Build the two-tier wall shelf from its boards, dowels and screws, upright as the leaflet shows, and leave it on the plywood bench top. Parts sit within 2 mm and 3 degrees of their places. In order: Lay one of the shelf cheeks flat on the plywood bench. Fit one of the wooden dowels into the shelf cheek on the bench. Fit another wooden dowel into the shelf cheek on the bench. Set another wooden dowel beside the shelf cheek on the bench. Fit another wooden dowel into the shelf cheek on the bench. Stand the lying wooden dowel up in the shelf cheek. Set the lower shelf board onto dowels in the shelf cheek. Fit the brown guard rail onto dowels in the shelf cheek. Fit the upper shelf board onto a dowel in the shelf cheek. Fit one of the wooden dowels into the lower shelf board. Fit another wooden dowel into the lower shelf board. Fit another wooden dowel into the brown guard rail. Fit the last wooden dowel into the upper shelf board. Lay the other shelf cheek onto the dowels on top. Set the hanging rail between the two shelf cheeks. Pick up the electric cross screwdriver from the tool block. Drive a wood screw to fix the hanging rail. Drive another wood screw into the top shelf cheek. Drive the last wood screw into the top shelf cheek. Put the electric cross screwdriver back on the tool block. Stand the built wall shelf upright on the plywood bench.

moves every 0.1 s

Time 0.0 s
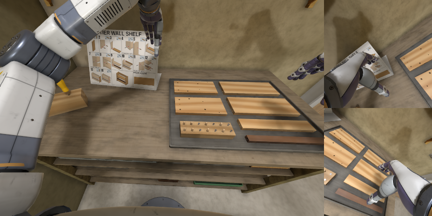C547 R608553320500600500504500600096t515488623i521606624m504606625r487607622l472604602e637527222 L495544374500600500496500400096t515512623i521394624m504394625r487393622l472396602e426532318 E503547

hold
L500500491
L499500478
L498500469
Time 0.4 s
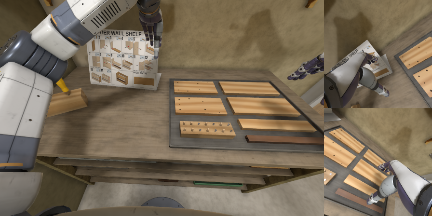C547 R608553320500600500504500600096t515488623i521606624m504606625r487607622l472604602e637527222 L495544368500600500496500400096t515512623i521394624m504394625r487393622l472396602e424532317 E503547

L498499466e486496495
L499500474e490493495
L499500488
hold
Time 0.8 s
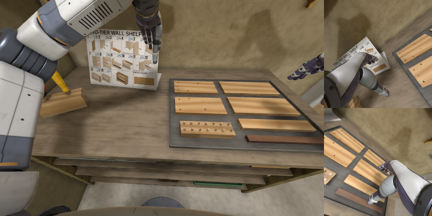C547 R608552320500600500504500600096t515488623i521606624m504606625r487607622l472604602e637527222 L495544360500600500496500400096t515512623i521394624m504394625r487393622l472396602e420531316 E503547

hold
hold
hold
E490503
E468510
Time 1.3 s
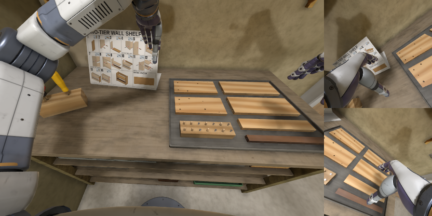C547 R607552321500600500503500600096t515488623i521606624m504606625r487607622l472604602e637527223 L494544360500600500497500400096t515512623i521394624m504394625r487393622l472396602e420530316 E502547

E444517
E434520
E447516
hold
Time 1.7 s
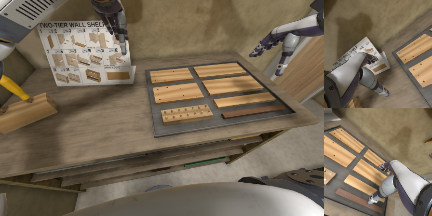C551 R583551344500600500480500598096t515488623i521606624m504606625r487607622l472604602e635526256 L464543356500600500520500402096t515512623i521394624m504394625r487393622l472396602e402529295 E489551

hold
hold
hold
hold
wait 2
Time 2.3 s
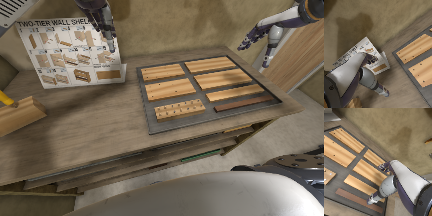C552 R578551348500600500476500597096t515488623i521606624m504606625r487607622l472604602e634526262 L458542354500600500524500403096t515512623i521394624m504394625r487393622l472396602e399529291 E486552

R500498500 L500498500
R500495500e500494500 L500494500e500494500
R500489500e500489500 L500489500e500488500
R500484500e500484500 L500484499e499483500
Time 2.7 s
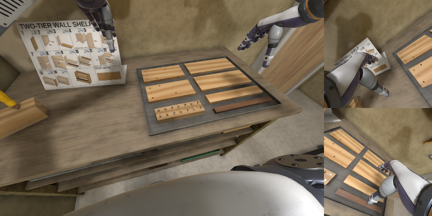C552 R578550348500600500476500597096t515488623i521606624m504606625r487607622l472604602e634526262 L458542354500600500524500403096t515512623i521394624m504394625r487393622l472396602e399529291 E486552

R500480500e500480500 L500480499e500480500
R500476500e500476500 L500475500e501477500
R500473500e499475500 L500474500e502476500
R500475500e499477500 L500476500e501477500
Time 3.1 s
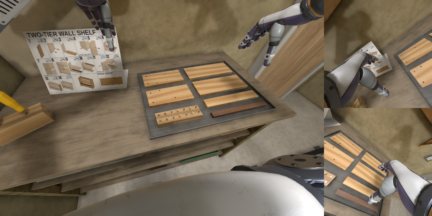C552 R578549348500600500476500597096t515488623i521606624m504606625r487607622l472604602e634526262 L458541354500600500524500403096t515512623i521394624m504394625r487393622l472396602e400529291 E486552

R500479500e500480500 L500479500e501479500
R500481500e500481500 L500481500e500480500
R500482500e501481500 L500482500e500481500
R500480500e500480500 L500480500e500480500
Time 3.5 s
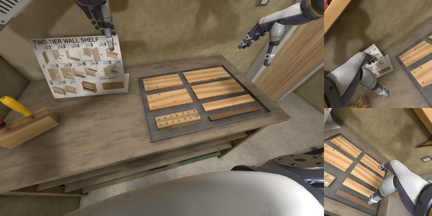C552 R578549348500600500476500597096t515488623i521606624m504606625r487607622l472604602e634526262 L458541354500600500524500403096t515512623i521394624m504394625r487393622l472396602e400529291 E486552

R500479500e500480500 L500479500e500480500
R500480500e500480500 L500480500e500480500
R500479500e500479500 L500479500e500479500
R500480500e500479500 L500480500e500479500
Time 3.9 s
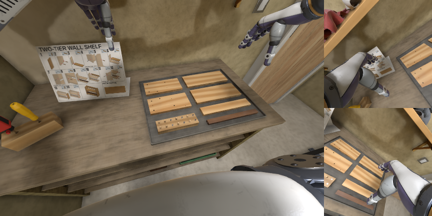C552 R578549348500600500476500597096t515488623i521606624m504606625r487607622l472604602e634526262 L458541354500600500524500403096t515512623i521394624m504394625r487393622l472396602e400529291 E486552

R500480500e500480500 L500480500e500480500
R500481500e500481500 L500481500e500481500
R500481500e500481500 L500481500e500481500
R500481500e500481500 L500481500e500481500
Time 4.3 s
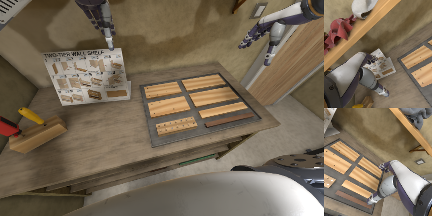C552 R578549348500600500476500597096t515488623i521606624m504606625r487607622l472604602e634526262 L458541354500600500524500403096t515512623i521394624m504394625r487393622l472396602e400529291 E486552

R500480500e500480500 L500480500e500480500
R500480500e500480500 L500480500e500480500
R500480500e500480500 L500480500e500480500
R500481500e500480500 L500481500e500480500
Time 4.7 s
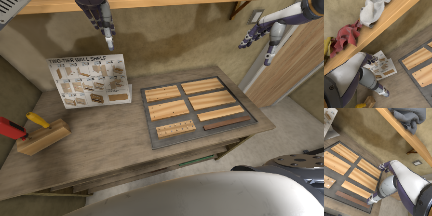C552 R578549348500600500476500597096t515488623i521606624m504606625r487607622l472604602e634526262 L458541354500600500524500403096t515512623i521394624m504394625r487393622l472396602e400529291 E486552

R500481500e500480500 L500481500e500480500
R500480500e500480500 L500480500e500480500
R500480500e500480500 L500480500e500480501
R500481500e501481500 L500481500e500480501
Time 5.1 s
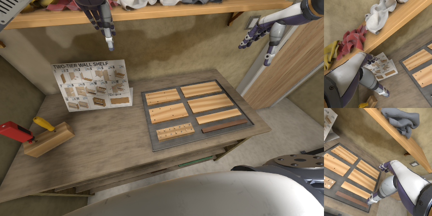C552 R578549348500600500476500597096t515488623i521606624m504606625r487607622l472604602e634526262 L458541354500600500524500403096t515512623i521394624m504394625r487393622l472396602e400529291 E486552

R500484500e501482500 L500485500e499482500
R500489500e501487500 L500489500e499487500
Le499494500
hold
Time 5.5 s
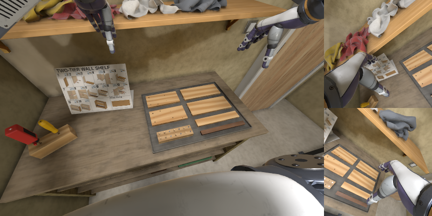C552 R578551348500600500476500597096t515488623i521606624m504606625r487607622l472604602e634526262 L458543354500600500524500403096t515512623i521394624m504394625r487393622l472396602e399529291 E486552

L500500501
hold
R500499500
hold
L501502500500501499500
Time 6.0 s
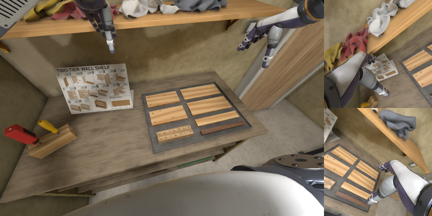C552 R578551348500600500476500597096t515488623i521606624m504606625r487607622l472604602e634526262 L458543354500600500524500403096t515512623i521394624m504394625r487393622l472396602e399529291 E486552

L502512502501503497500
L504524504501506494500
L506538506501509491500
L507547508502512488500
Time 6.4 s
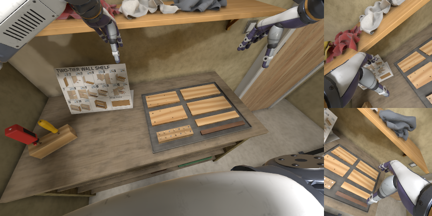C552 R578551348500600500476500597096t515488623i521606624m504606625r487607622l472604602e634526262 L461554356510600501514500401096t515512623i521394624m504394625r487393622l472396602e395537291 E486552

L508552508503512487500
L509552508504512488500e484543489
L509552507504511489500e486540488
L509551506505509491500
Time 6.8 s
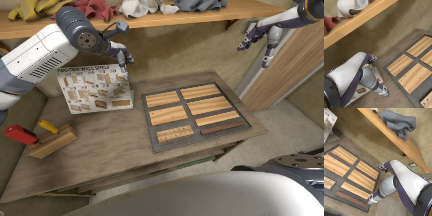C552 R578551348500600500476500597096t515488623i521606624m504606625r487607622l472604602e634526262 L465576359526596503498504400096t515512623i521394624m504394625r487393622l472396602e389555287 E486552

L510553505506507492500
L512552505507505494500
L513553504507503496500
L516550502506500499500
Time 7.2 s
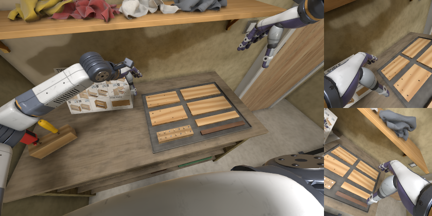C552 R578551348500600500476500597096t515488623i521606624m504606625r487607622l472604602e634526262 L471597361533594510492513401096t515512623i521394624m504394625r487393622l472396602e388571282 E486552

L521549500505497502500
L526546499504494505500e520525507
L530544498501492507500e528522513
L533541498499491508500e536521517
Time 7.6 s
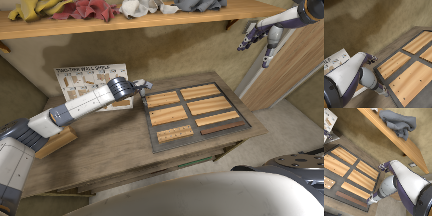C552 R578551348500600500476500597096t515488623i521606624m504606625r487607622l472604602e634526262 L479614361527595516498517401096t515512623i521394624m504394625r487393622l472396602e395582285 E486552

L537540497496490508500e544519520
L539538497494490509500
L541536497492490509500
L541534497491490509500
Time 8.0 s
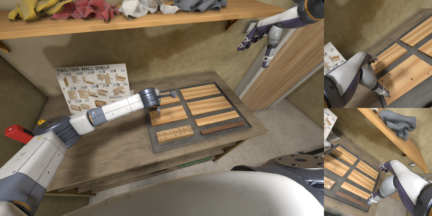C552 R578551348500600500476500597096t515488623i521606624m504606625r487607622l472604602e634526262 L497632360512599509512508401096t515512623i521394624m504394625r487393622l472396602e415590293 E486552

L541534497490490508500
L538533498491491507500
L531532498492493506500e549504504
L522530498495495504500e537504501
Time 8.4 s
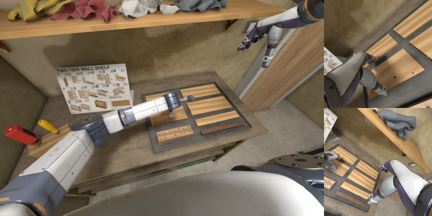C552 R578551348500600500476500597096t515488623i521606624m504606625r487607622l472604602e634526262 L511646359502600497524497403096t515512623i521394624m504394625r487393622l472396602e439593297 E486552

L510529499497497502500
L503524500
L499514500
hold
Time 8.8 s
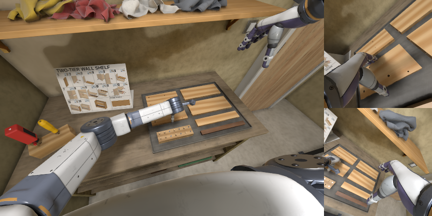C552 R578551348500600500476500597096t515488623i521606624m504606625r487607622l472604602e634526262 L513654358501600495525495403096t515512623i521394624m504394625r487393622l472396602e446596296 E486552

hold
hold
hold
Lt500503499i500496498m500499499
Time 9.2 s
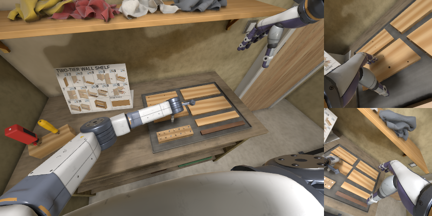C552 R578551348500600500476500597096t515488623i521606624m504606625r487607622l472604602e634526262 L512654358501600495525495403096t515512623i521394624m504394625r487393622l472396602e445596296 E486552

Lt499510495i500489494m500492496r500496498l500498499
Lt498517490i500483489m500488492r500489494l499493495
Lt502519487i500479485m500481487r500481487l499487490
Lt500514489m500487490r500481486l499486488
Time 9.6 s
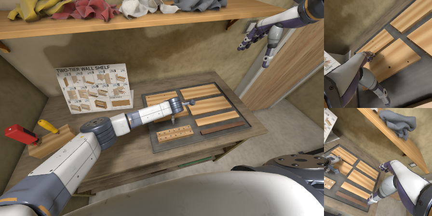C552 R578551348500600500476500597096t515488623i521606624m504606625r487607622l472604602e634526262 L512654358501600495525495403096t515531612i521376612m504378615r487378612l471387596e445596296 E486552

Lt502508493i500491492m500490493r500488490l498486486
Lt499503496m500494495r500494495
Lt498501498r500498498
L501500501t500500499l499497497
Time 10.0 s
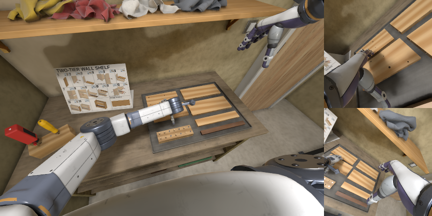C552 R578551348500600500476500597096t515488623i521606624m504606625r487607622l472604602e634526262 L512654358501600495525495403096t514536606i521370607m504370608r487369605l470377586e445596296 E486552

L502502504499500500500
L504503507497500499500
L505504510495500499500
L506505512495501499500
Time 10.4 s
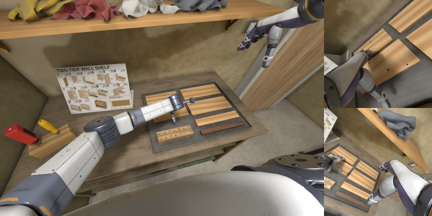C552 R578551348500600500476500597096t515488623i521606624m504606625r487607622l472604602e634526262 L514655361502600490525490404096t515536606i521370607m504369608r487369605l469375583e449595296 E486552

L505505510496500499500
L504505507497500499500
L502505505498500499500
L501506503
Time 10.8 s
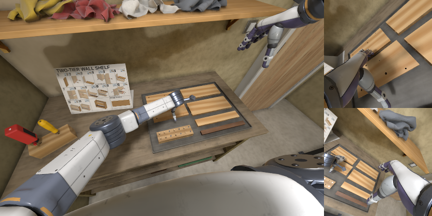C552 R578551348500600500476500597096t515488623i521606624m504606625r487607622l472604602e634526262 L516657364504599486524486404096t515536606i521370607m504369608r487369605l469375583e454594296 E486552

L500508501
L500509500
L501506497
L501504494
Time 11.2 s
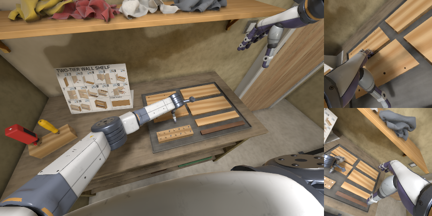C552 R578551348500600500476500597096t515488623i521606624m504606625r487607622l472604602e634526263 L516660364504599487525487404096t515536606i521367605m504370608r487369605l469375583e455595296 E486552

L502502492i500502501
L502501492i500503502
L501500495499500500500
L500500497
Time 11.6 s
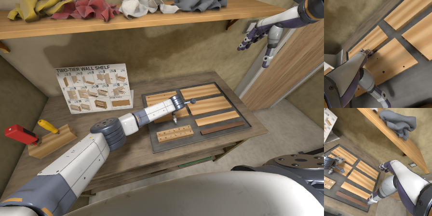C552 R578551348500600500476500597096t515488623i521606624m504606625r487607622l472604602e634526262 L517660361504599486525486404096t515536606i521369607m504369607r487369605l469375583e454596295 E486552

L500496499m500502501
L500491501i500502501
L500488502
L500488502502500501500i500500499e496493504
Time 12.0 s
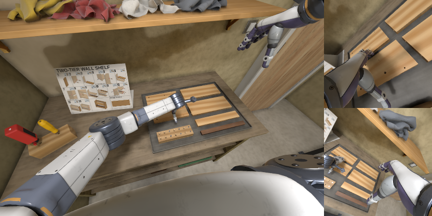C552 R578551348500600500476500597096t515488623i521606624m504606625r487607622l472604602e634526262 L517657361504599486525486404096t515536606i521371608m504370608r487369605l469375583e453595295 E486552

L500489502506500502500m500499500
L499491503509500502500i500499500
L499494502507500501500i500499500
L499498501503500501500
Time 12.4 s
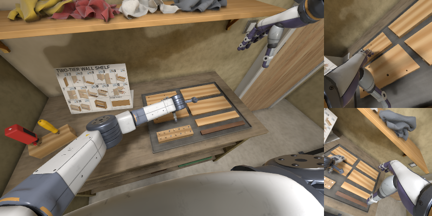C552 R578551348500600500476500597096t515488623i521606624m504606625r487607622l472604602e634526262 L516653363501600496525496403096t515536606i521370607m504369608r487369605l469375583e451594297 E486552

hold
hold
L501500500
hold
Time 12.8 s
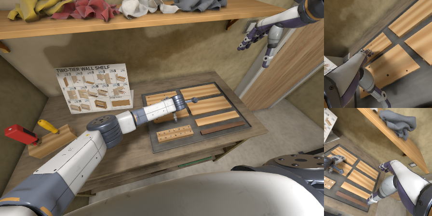C552 R578551348500600500476500597096t515488623i521606624m504606625r487607622l472604602e634526262 L516653363501600496525496403096t515536606i521370607m504369608r487369605l469375583e451594296 E486552

L500504500
L499512501
L499517502
L499516502
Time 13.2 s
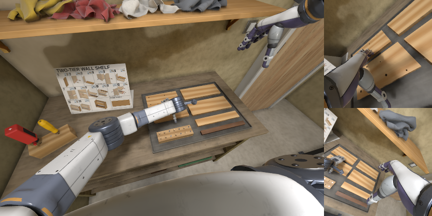C552 R578551348500600500476500597096t515488623i521606624m504606625r487607622l472604602e634526262 L516658363501600496525496403096t515536606i521370607m504369608r487369605l469375583e452595296 E486552

L500513501
L500511501500501500500
L500509501
hold
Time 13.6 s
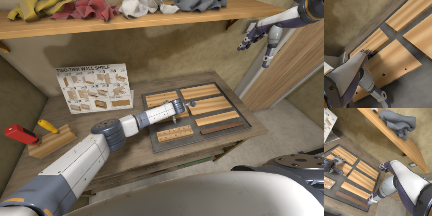C552 R578551348500600500476500597096t515488623i521606624m504606625r487607622l472604602e634526262 L516662364501600496524496403096t515536606i521370607m504369608r487369605l469375583e454597295 E486552

L500502500
hold
hold
Lt500497503i500505504m500505504r500505504l502503504
Lt500489509i500512510m500512510r500512510l503510510
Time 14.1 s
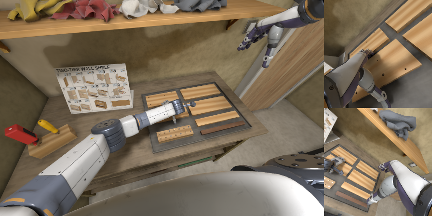C552 R578551348500600500476500597096t515488623i521606624m504606625r487607622l472604602e634526262 L516663364501600496524496403096t515535607i521371608m504371609r487370605l469376584e454597294 E486552

Lt500489509i500512510m500512510r500512510
Lt500491507i500512509m500513509r500512509l501509509
L500501499500500500500t500494504i500500499m500514508r500513508l500508507
L500502499500500500500t500496502m500515507r500513506l500509508
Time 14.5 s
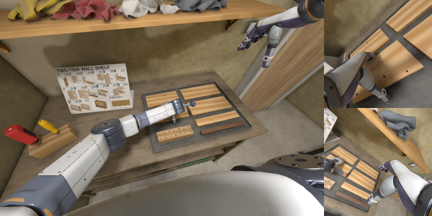C552 R578551348500600500476500597096t515488623i521606624m504606625r487607622l472604602e634526262 L516662364500600497524497403096t515523617i521383618m504381620r487385618l472388596e454597295 E486552

L500504498t500496503m500516506r500500499l500510507
Lt500495503i500498499m500517504l500509506
L501505497499500500500t500493504m500517504l501509505
Lt500491504i500499499m500516503l501507504
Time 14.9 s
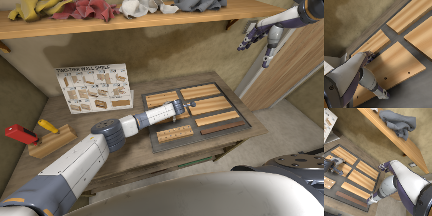C552 R578551348500600500476500597096t515488623i521606624m504606625r487607622l472604602e634526263 L516662365500600499524499403096t515517621i521379614m504388623r487386617l472400605e454597295 E486552

Lt500488504r500499500l500503502
Lt500498500m500513502r500499500l500503501
Lt500489503i500504502m500503501r500501500l500489494
Lt500464504i499516507m500511502r500505502l500487493
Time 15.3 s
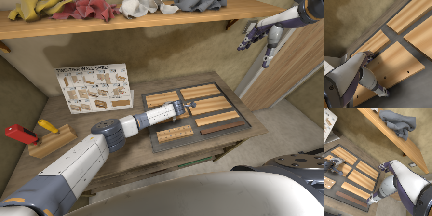C552 R578551348500600500476500597096t515488623i521606624m504606625r487607622l472604602e634526263 L516662364499600500524500403096t515512623i521379614m504389623r487385617l472402605e454597295 E486552

Lt502439497i499526508m501519502r500507503
Lt503434492i499527506m501525502r500507502
Lt503437492m501528502r501510503
hold
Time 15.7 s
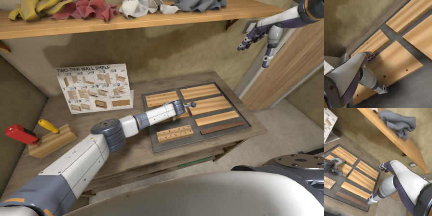C552 R578551348500600500476500597096t515488623i521606624m504606625r487607622l472604602e634526263 L516662364500600498524498403096t515505625i520386617m503387622r487387617l472392600e454597295 E486552

hold
hold
hold
hold
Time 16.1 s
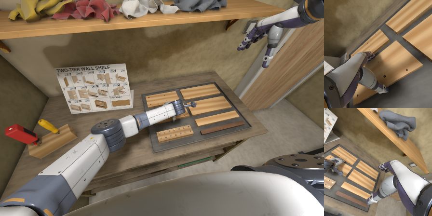C552 R578551348500600500476500597096t515488623i521606624m504606625r487607622l472604602e634526263 L516662364500600498524498403096t515505625i520386617m503386622r487387617l472392600e454597295 E486552

hold
hold
Lt502439492m502529503
hold
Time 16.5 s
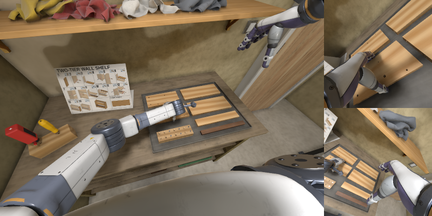C552 R578551348500600500476500597096t515488623i521606624m504606625r487607622l472604602e634526263 L516662364500600498524498403096t515505625i520386617m503386622r487387617l472392600e454597295 E486552

L499500501
L499490501
L493477498497500498500e484491507
L484466493495503497500e467488508
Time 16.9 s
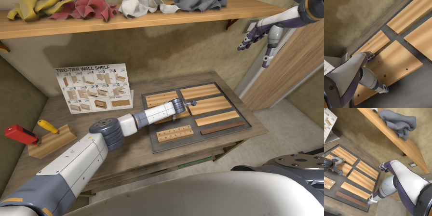C552 R578551348500600500476500597096t515488623i521606624m504606625r487607622l472604602e634526262 L515658363501600496524496403096t517504625i520386617m503386622r487387618l472392600e451595295 E486552

L470467488492506496500t499440492i500526506m502530502r500510503e452487507
L459478483489508494500e443491502
L453488481488510493500e438495494
L452493480489512492500e440499487
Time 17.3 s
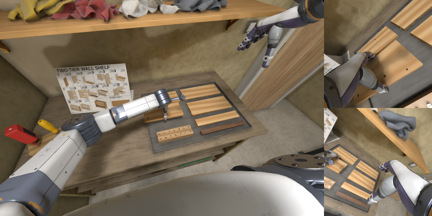C552 R578551348500600500476500597096t515488623i521606624m504606625r487607622l472604602e634526262 L501648356507598483513482402096t517504625i521386617m503386622r487387618l472392600e429592296 E486552

L452495478491513492500e440500480
L453497476494514491500e442500475
L453498475497514491500t498440492m502531502e443499470
L453500474500514492500e445499465
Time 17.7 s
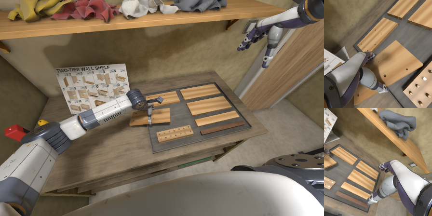C552 R578551348500600500476500597096t515488623i521606624m504606625r487607622l472604602e634526262 L482647346514595473491474404096t516504625i521386617m503386622r487387618l472392600e405592286 E486552

L454502473503514494500e449499461
L455504472506512496500e453498458
L458506470508509499500t498441493i500526506r501510503e457496456
L459508469510505502500e462494456
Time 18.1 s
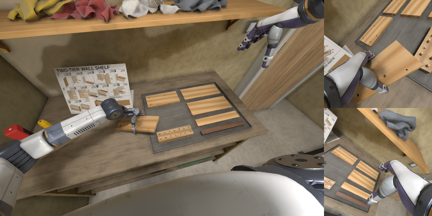C552 R578551348500600500476500597096t515488623i521606624m504606625r487607622l472604602e634526262 L463649335516596478473482405096t515504625i521386617m504386622r487386617l472392600e385591269 E486552

L459509469511502505500
L460509469510500508500
L464512472509498510500
L471517476508497509500
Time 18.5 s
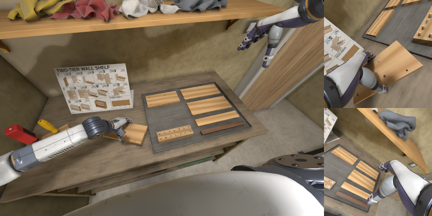C552 R578551348500600500476500597096t515488623i521606624m504606625r487607622l472604602e634526262 L446653323505600492474494404096t515505625i521386617m504386622r488386617l472392600e374589251 E486552

L480521484505498506500
L490522492502499503500t499441493m501532503r500511503
L497519498
L500515500
